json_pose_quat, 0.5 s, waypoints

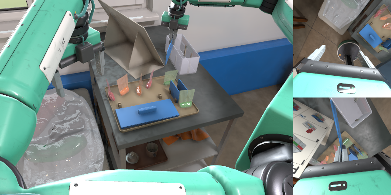R 648 -285 1009, 0 1 -100, -90 -45 -1, 2. L 538 267 1159, 0 0 -100, 0 -100 0, 110. Base. Camera 127 510 1530, 46 -57 -68, -75 -66 5
{"right": {"position": [0.648, -0.285, 1.009], "rotation": [0.004, -0.850, 0.527, 0.001], "gripper": 0.002}, "left": {"position": [0.538, 0.267, 1.159], "rotation": [0.000, -1.000, 0.000, 0.001], "gripper": 0.110}, "base": [0.000, 0.000, 0.000]}

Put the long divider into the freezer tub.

{"right": {"position": [0.668, -0.444, 0.986], "rotation": [0.003, -0.958, 0.287, 0.000], "gripper": 0.000}, "left": {"position": [0.538, 0.266, 1.159]}}
